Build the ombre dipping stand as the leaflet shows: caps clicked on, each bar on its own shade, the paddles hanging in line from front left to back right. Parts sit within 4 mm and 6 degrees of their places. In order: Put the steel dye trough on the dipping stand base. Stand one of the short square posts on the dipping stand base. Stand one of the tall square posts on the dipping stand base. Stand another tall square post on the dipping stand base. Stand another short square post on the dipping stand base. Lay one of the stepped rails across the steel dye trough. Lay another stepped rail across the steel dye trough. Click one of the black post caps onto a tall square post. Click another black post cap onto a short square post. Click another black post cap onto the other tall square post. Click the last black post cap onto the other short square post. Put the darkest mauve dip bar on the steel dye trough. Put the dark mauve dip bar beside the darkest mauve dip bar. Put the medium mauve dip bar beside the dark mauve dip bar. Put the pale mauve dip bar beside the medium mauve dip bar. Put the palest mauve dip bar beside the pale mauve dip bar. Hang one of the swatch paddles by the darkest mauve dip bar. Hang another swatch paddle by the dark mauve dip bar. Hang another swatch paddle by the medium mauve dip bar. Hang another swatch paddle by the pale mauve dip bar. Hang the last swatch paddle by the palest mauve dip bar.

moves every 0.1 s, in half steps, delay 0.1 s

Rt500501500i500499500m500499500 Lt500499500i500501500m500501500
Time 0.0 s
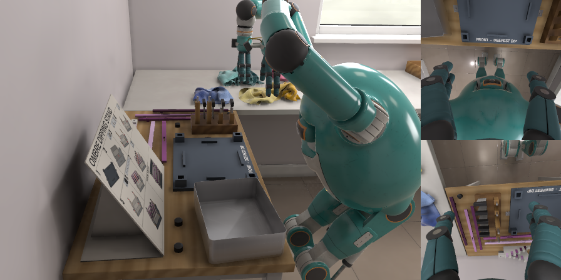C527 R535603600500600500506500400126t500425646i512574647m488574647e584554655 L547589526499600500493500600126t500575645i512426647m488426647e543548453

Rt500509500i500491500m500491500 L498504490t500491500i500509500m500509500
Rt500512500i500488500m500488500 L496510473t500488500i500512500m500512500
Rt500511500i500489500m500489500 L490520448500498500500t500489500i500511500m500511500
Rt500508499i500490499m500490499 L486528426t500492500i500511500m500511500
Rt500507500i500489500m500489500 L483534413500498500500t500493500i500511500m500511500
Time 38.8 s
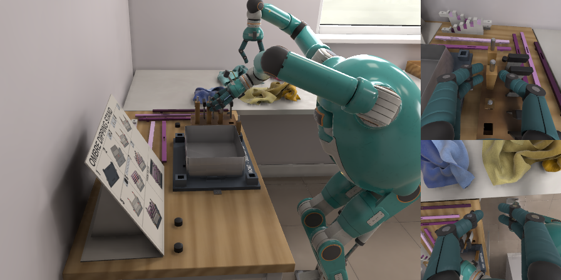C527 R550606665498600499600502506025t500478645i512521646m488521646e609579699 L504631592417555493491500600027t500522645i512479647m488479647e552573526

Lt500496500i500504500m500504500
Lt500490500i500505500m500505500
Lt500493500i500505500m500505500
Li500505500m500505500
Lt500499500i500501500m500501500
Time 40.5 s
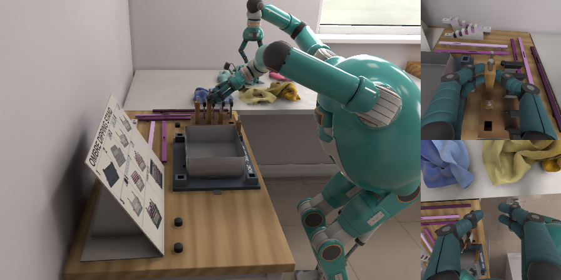C527 R550606665498600499600502506025t500478645i512521646m488521646e609579699 L504621592417555493491500600014t500514645i512484647m488484647e553569525

L476448445
L456478431
L437500426
L423512430
L420512437
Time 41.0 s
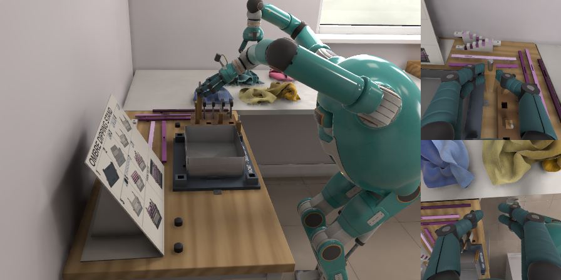C527 R550606665498600499600502506025t500478645i512521646m488521646e609579699 L493613575417556493491500600014t500514645i512484647m488484647e553564510

L426522447e491520464
L438534460e491522478
L462536478
L487534491
L498520499
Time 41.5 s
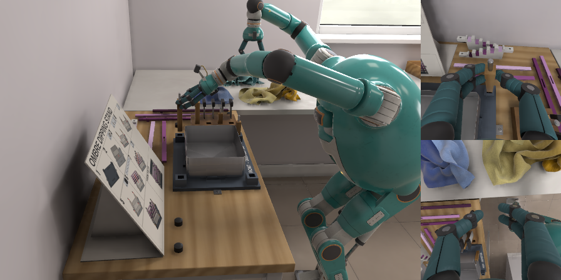C527 R550606665498600499600502506025t500478645i512521646m488521646e609579699 L477620564417556493491500600013t500514645i512484647m488484647e550570501

hold
hold
hold
L501500503498500499500
L502504505496498500500
L501508507496496500500
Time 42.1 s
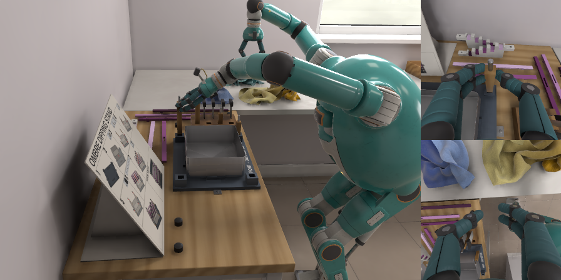C527 R550606665498600499600502506025t500478645i512521646m488521646e609579699 L477622565417556492491501600013t500514645i512484647m488484647e550571501

L500510504
L500512500
L501512498
L500500500
hold
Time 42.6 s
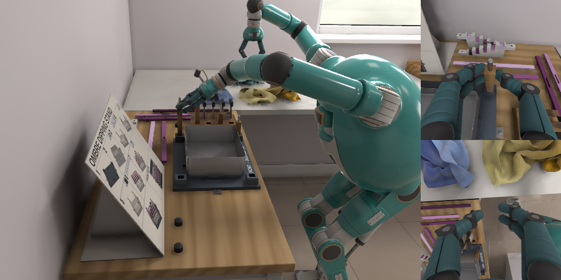C527 R550606665498600499600502506025t500478645i512521646m488521646e609579699 L477624565417555490490502599013t500514645i512484647m488484647e549572503

hold
hold
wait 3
L500496500
L500492500
L498492499
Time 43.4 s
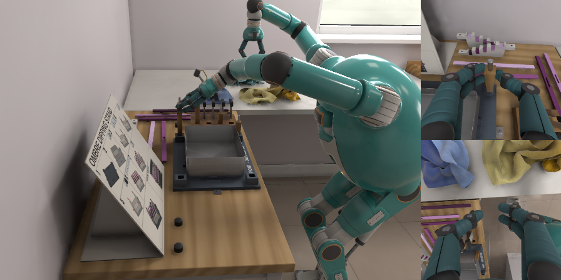C527 R550606665498600499600502506025t500478645i512521646m488521646e609579699 L477623565417556490490503599013t500514645i512484647m488484647e549572503

hold
hold
hold
L502502501
L503506499498498499500
L501510498
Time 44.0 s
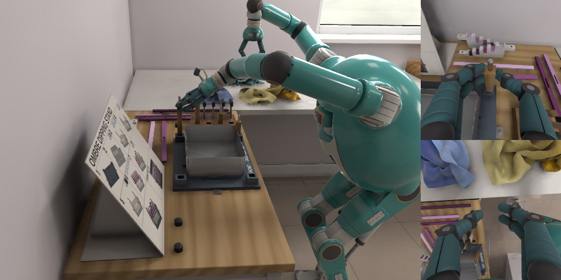C527 R550606665498600499600502506025t500478645i512521646m488521646e609579699 L477623565417556490489503599013t500514645i512484647m488484647e550572503

L500510500
L500510500
L500510500
L500510500
L500510500
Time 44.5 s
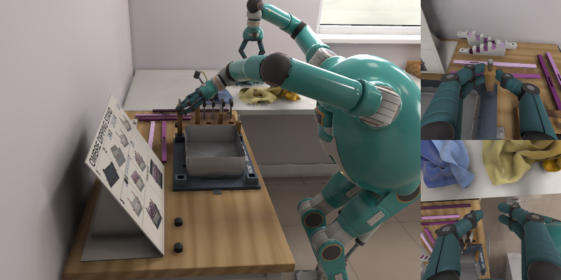C527 R550606665498600499600502506025t500478645i512521646m488521646e609579699 L477625565418556489489503599013t500514645i512484647m488484647e549573504

L500510500
L500510500
L500510500
L500510500
L500510500
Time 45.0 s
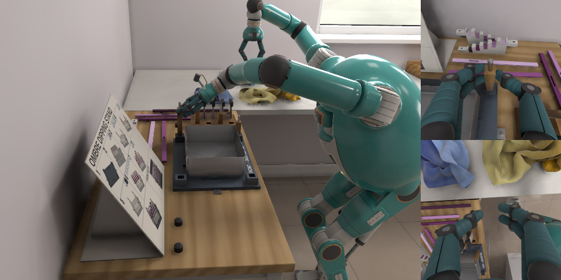C527 R550606665498600499600502506025t500478645i512521646m488521646e609579699 L477628565418556489489503599013t500514645i512484647m488484647e549574504

L500510500
L500508500
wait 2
Lt500495498i500505498m500505498
Lt500501500i500501500m500501500
Lt500501500i500498500m500498500
Lt500502500i500497500m500497500
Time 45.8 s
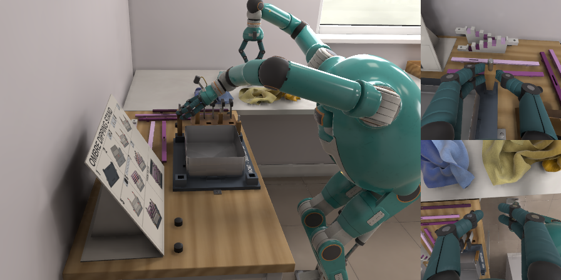C527 R550606665498600499600502506025t500478645i512521646m488521646e609579699 L477630565418556489489503599015t500515645i512484647m488484647e548575504

Lt500503500i500496500m500496500
Lt500506500i500495500m500495500
Li500497500m500497500
hold
hold
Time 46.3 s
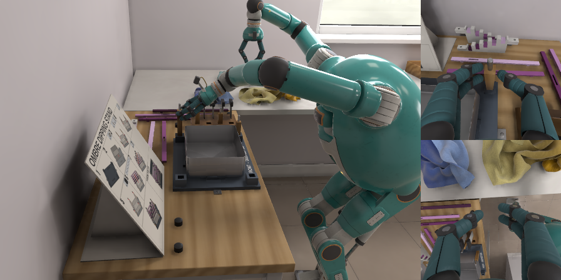C527 R550606665498600499600502506025t500478645i512521646m488521646e609579699 L477630565418556489489503599026t500521645i512478647m488478647e548576504

hold
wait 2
L500484500
L500462500
L500436500
L501420503
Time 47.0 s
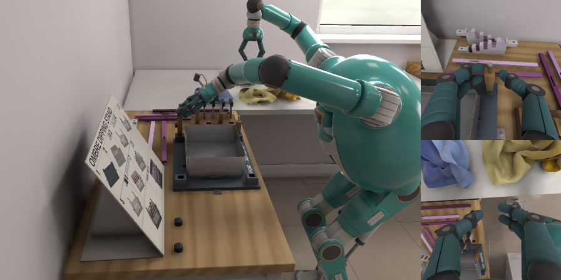C527 R550606665498600499600502506025t500478645i512521646m488521646e609579699 L477626565418556489489503599027t500522645i512478647m488478647e549574504

L506410510
L513412522
L529442548502502501500e515466537
L545480574
L550506583502502501500
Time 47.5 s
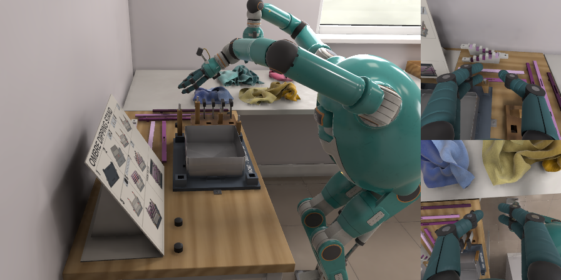C527 R550606665498600499600502506025t500478645i512521646m488521646e609579699 L481605571418556490489503599027t500522645i512478647m488478647e553563507

L549522581504502502500
L541544565504502502500
L528560546502502501500
L514554525
L504540509
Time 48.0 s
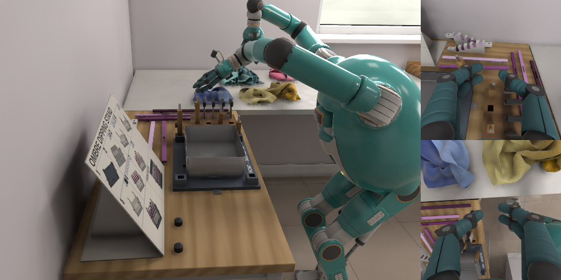C527 R550606665498600499600502506025t500478645i512521646m488521646e609579699 L492614590417555492491500600027t500522645i512478647m488478647e554567523

L502520501
hold
L500500500
hold
hold
hold
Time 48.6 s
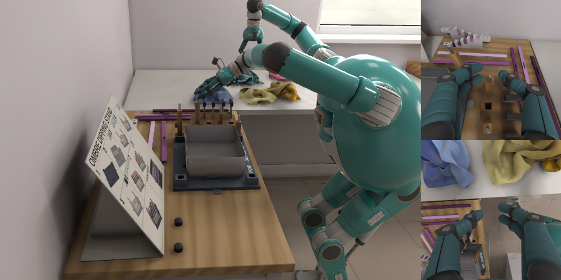C527 R550606665498600499600502506025t500478645i512521646m488521646e609579699 L493619591417555493491500600027t500522645i512478647m488478647e553569524

L501514498
L499530497500502500500
L501542498
L501548498
L500542500
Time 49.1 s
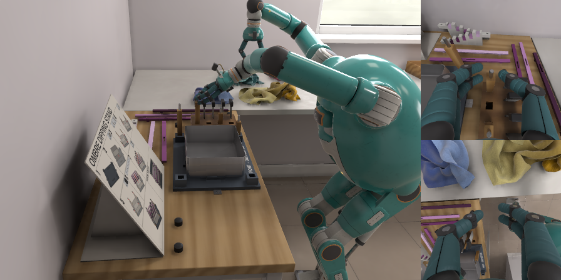C527 R550606665498600499600502506025t500478645i512521646m488521646e609579699 L493626591417555493492500600027t500522645i512478647m488478647e552572524

L500530500
L500516500
hold
hold
Lt500496500i500505500m500505500
Lt500490500i500506500
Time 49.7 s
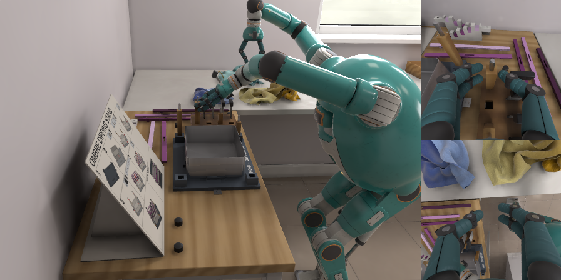C527 R550606665498600499600502506025t500478645i512521646m488521646e609579699 L493631591417555493492500600027t500522645i512478647m488478647e551576525

Lt500496500m500505500
Lt500496500i500506500m500506500
Lt500501500i500501500m500506500
Lt500498499i500502499m500501499
Lt500493497i500504498m500503498
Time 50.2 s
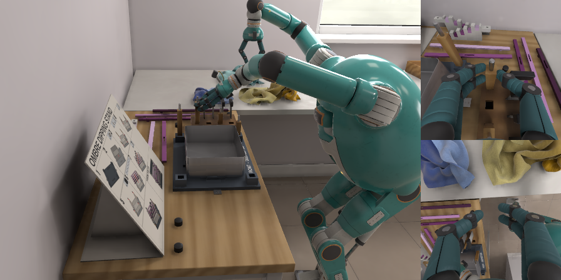C527 R550606665498600499600502506025t500478645i512521646m488521646e609579699 L493631591417555493492500600016t500517646i512484647m488484647e551576525

Lt500489496i500507497m500505497
Lt500489496i500508497m500507497
hold
Li500508497
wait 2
L500482500
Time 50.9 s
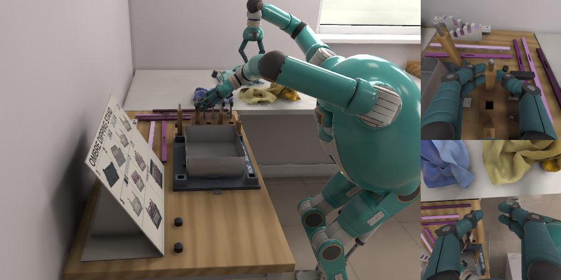C527 R550606665498600499600502506025t500478645i512521646m488521646e609579699 L493631591417555493492500600014t500515645i512485646m488485646e551576525

L500462500
L498436499
L498416495e515450488
L498412477
L497422453
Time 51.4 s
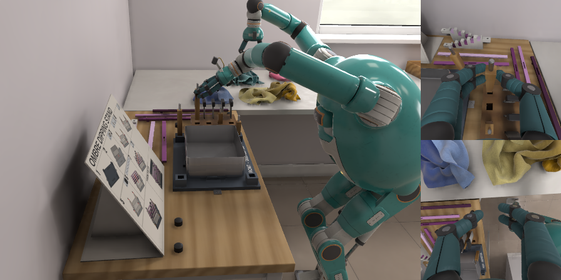C527 R550606665498600499600502506025t500478645i512521646m488521646e609579699 L493616590417555493492500600014t500515645i512485646m488485646e553569523

L493450425
L490480405
L489498398
L488500395
L490500396e515494404
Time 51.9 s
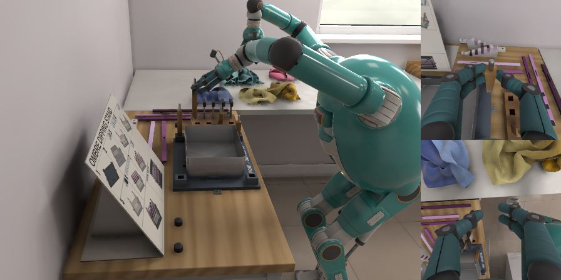C527 R550606665498600499600502506025t500478645i512521646m488521646e609579699 L491607567417555494493500600014t500515645i512485646m488485646e554561501

L489500398e522494408
L489500398e526500408
L490502396e531506408
L490500396e536508411
L489500398e539514414
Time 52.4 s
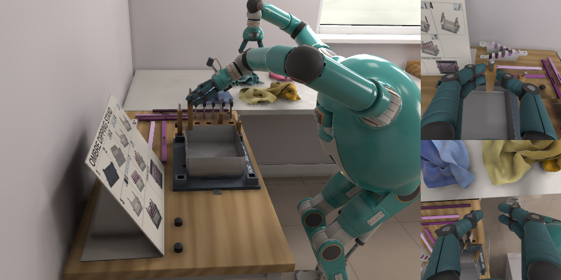C527 R550606665498600499600502506025t500478645i512521646m488521646e609579699 L488607538417555494493500600014t500515645i512485646m488485646e560561475

L489500398e543516419
L490500396e548516423
L489500398e551514430
L489500398e553516435
L491508399e551518443
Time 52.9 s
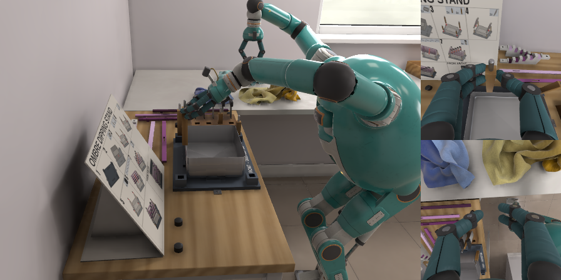C527 R550606665498600499600502506025t500478645i512521646m488521646e609579699 L485607509417555494493500600014t500515645i512485646m488485646e573565453

L491520403e548522448
L492542427e531524464
L496564455e513526478
L498558481e501522489
L498542495e498512495
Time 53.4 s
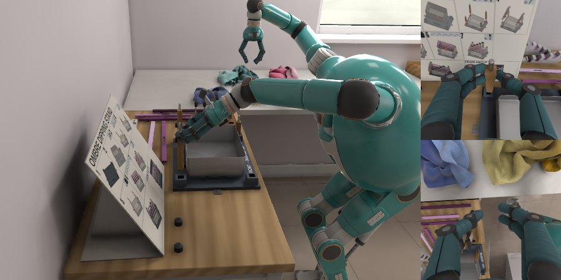C527 R550606665498600499600502506025t500478645i512521646m488521646e609579699 L483618490417555493492500600014t500515645i512485646m488485646e583571442

L500522500e496506500
hold
hold
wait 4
L499498502
hold
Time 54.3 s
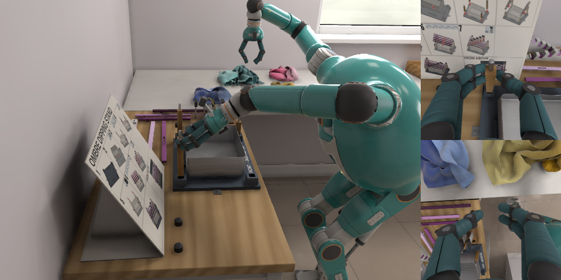C527 R550606665498600499600502506025t500478645i512521646m488521646e609579699 L483622490417555493492500600014t500515645i512485646m488485646e582573441

hold
hold
L500502500
L500508500
L500510500
L502510501500498500500
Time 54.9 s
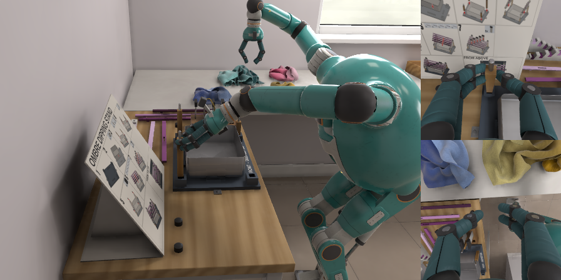C527 R550606665498600499600502506025t500478645i512521646m488521646e609579699 L483623490417555493492501600014t500515645i512485646m488485646e582573441

L502512501
L500512500
L500510500
L500510500
L500510500
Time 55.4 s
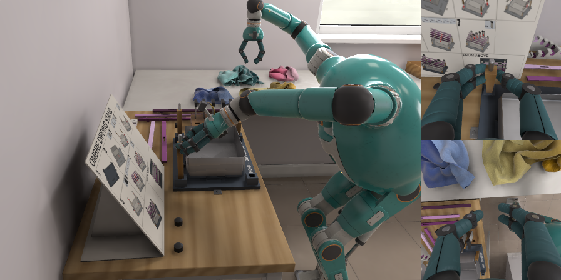C527 R550606665498600499600502506025t500478645i512521646m488521646e609579699 L483626490417555492491501600014t500515645i512485646m488485646e581575442

L500510500
L500510500
L500512500
L500512500
L500510500
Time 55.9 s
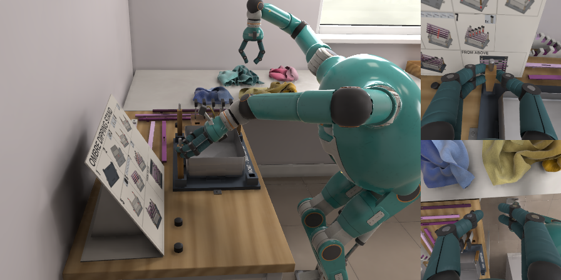C527 R550606665498600499600502506025t500478645i512521646m488521646e609579699 L483629490417555492491501600014t500515645i512485646m488485646e580576442

L500510500
L500510500
L500508500
L500500500
hold
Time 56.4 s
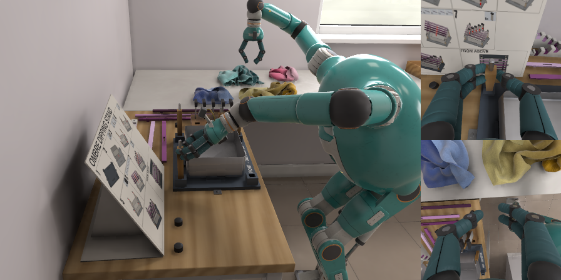C527 R550606665498600499600502506025t500478645i512521646m488521646e609579699 L483630490417555492491501600014t500515645i512485646m488485646e579577442

hold
hold
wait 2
L500492500
L500484500
L500478500
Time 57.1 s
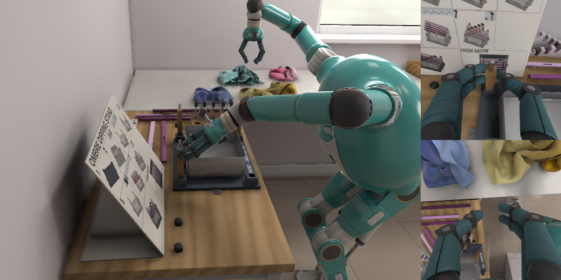C527 R550606665498600499600502506025t500478645i512521646m488521646e609579699 L483630490417555492491501600014t500515645i512485646m488485646e580577442

L500476500
L500476500
L500480500
L500490500
hold
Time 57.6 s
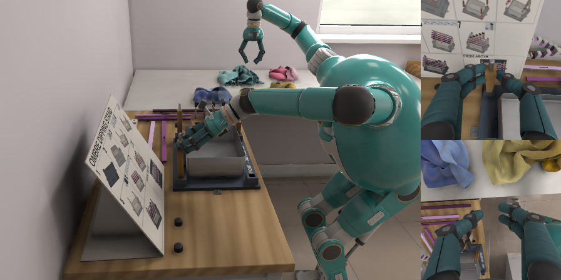C527 R550606665498600499600502506025t500478645i512521646m488521646e609579699 L483624490417555492491501600014t500515645i512485646m488485646e581575441

hold
L500502500
L500506500499502502500
L498508499
L498510499
L500510500
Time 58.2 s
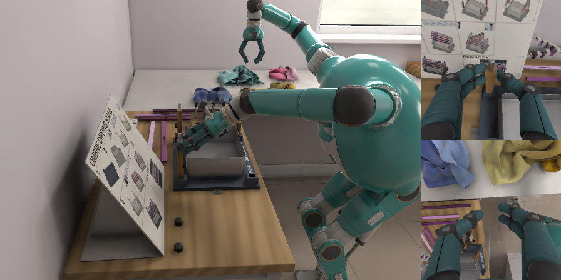C527 R550606665498600499600502506025t500478645i512521646m488521646e609579699 L482624490416555493492501600014t500515645i512485646m488485646e581575441

L500510500
L500510500
L500510500
L500510500
L500510500
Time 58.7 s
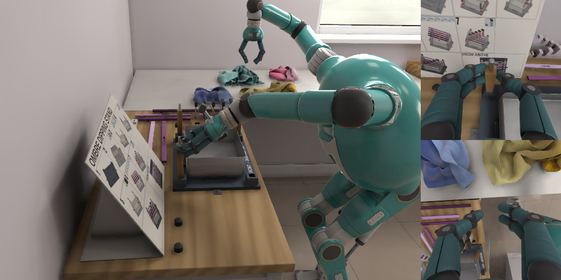C527 R550606665498600499600502506025t500478645i512521646m488521646e609579699 L482627490416555493492501600014t500515645i512485646m488485646e580576441

L500510500
L500510500
L500510500
L500510500
L500508500
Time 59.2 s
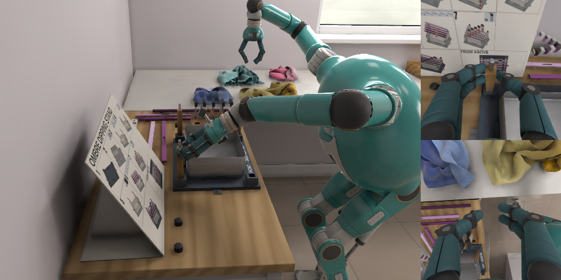C527 R550606665498600499600502506025t500478645i512521646m488521646e609579699 L482630490416555493492501600014t500515645i512485646m488485646e580578441

hold
L500500500
hold
hold
hold
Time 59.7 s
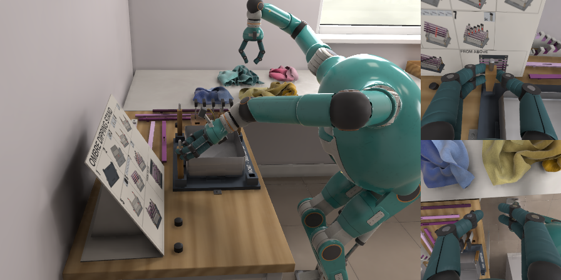C527 R550606665498600499600502506025t500478645i512521646m488521646e609579699 L482630490416554493492501600014t500515645i512485646m488485646e580578441

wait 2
L500492500
L500484500
L500478500
L500476500
L500478500
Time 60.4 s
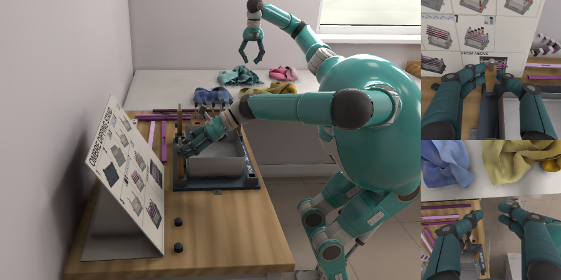C527 R550606665498600499600502506025t500478645i512521646m488521646e609579699 L482627490417555493492501600014t500515645i512485646m488485646e580577441

L500482500
L498488499
hold
hold
hold
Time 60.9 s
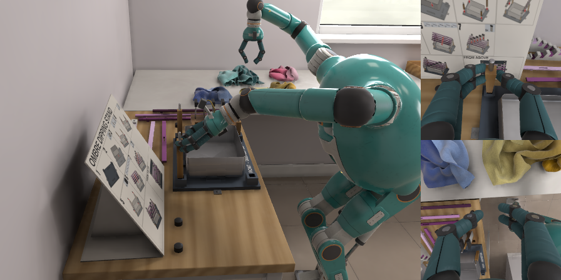C527 R550606665498600499600502506025t500478645i512521646m488521646e609579699 L482624490417555493492501600014t500515645i512485646m488485646e581576441

L501502503
L503506504
L502510501
L500510500
L500510500
L500510500
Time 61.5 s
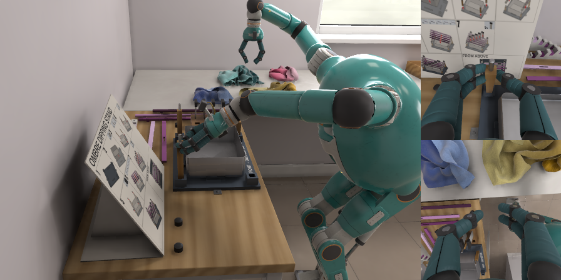C527 R550606665498600499600502506025t500478645i512521646m488521646e609579699 L483625490416555493492501600014t500515645i512485646m488485646e581576441

L500510500503500499500
L500510500
L500510500
L502510501
L502510501
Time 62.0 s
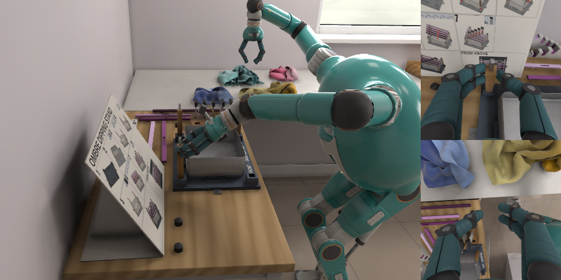C527 R550606665498600499600502506025t500478645i512521646m488521646e609579699 L483628490417555494492500600014t500515645i512485646m488485646e580577441

L500510500
L500510500
L500508500
L500508500
hold
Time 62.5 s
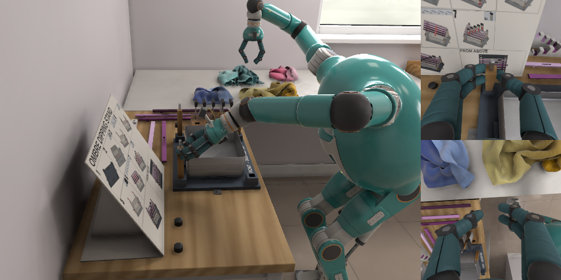C527 R550606665498600499600502506025t500478645i512521646m488521646e609579699 L483630490416555493492500600014t500515645i512485646m488485646e580579441

L500500500
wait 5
Lt500493498i500504499m500504499
Lt500499500i500501500m500501500
Lt500501500i500499500m500499500
Lt500503500i500498500m500498500
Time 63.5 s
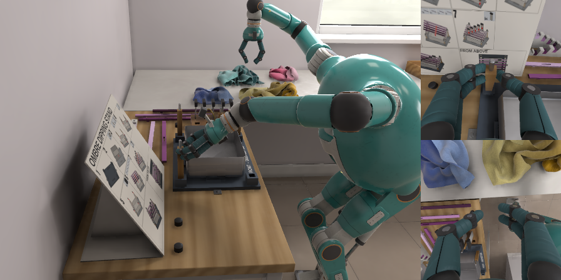C527 R550606665498600499600502506025t500478645i512521646m488521646e609579699 L483630490417555493492500600015t500516645i512484647m488484646e580579441

Lt500504500i500496500m500496500
Li500496500m500496500
Lt500503500
Lt500503500i500498500
hold
Li500499500
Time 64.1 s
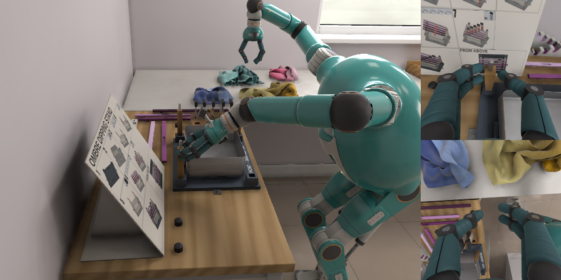C527 R550606665498600499600502506025t500478645i512521646m488521646e609579699 L483630490417555494492500600025t500521645i512479647m488479646e580579441

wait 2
R495504484502500501500 L500482500
R487508464504500500500 L500458500
R477514439509500500500 L498432499
R471518420513500500500 L502414496498500499500
R465522409517500502500 L522410484499500493500
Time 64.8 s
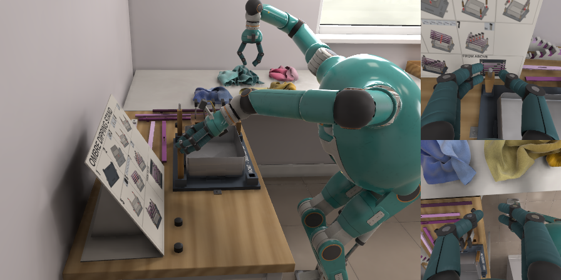C527 R547607657498600503600501506025t500478645i512521646m488521646e603576697 L483622490417555493492500600027t500522645i512479647m488479646e582576441

R464524403521500502500 L546422467501498485500
R463526401526500502500e387462432 L569450452502500479500
R460526401532500503500e383460412 L581480442502500474500
R457526402537500503500t500504499i500497499m500497499e381466390 L587494439504500470500
R457528402538498504500t500501500i500499500m500498500e393460370 L587500439502500470500
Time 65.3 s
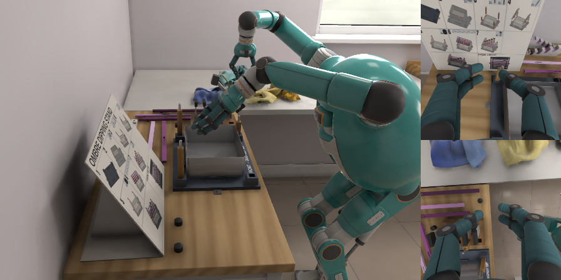C527 R537614631498597526600501506025t500478645i512521646m488521646e574567681 L497605480426567494492500600027t500522645i512479647m488479646e596571434

R457530402541498503500t500505499i500496499m500496499e409452347 L587500439502500470500
R456530406543500504500t500499501i500501501m500501501e430452328 L587500439502498470500
R452534409546500503500i500501501m500501501e449464313 L585500438502498470500
R451534410546498503500t500498501e465486303 L585498438502500470500
R452538418543498504500e480512313 L587498439502500470500
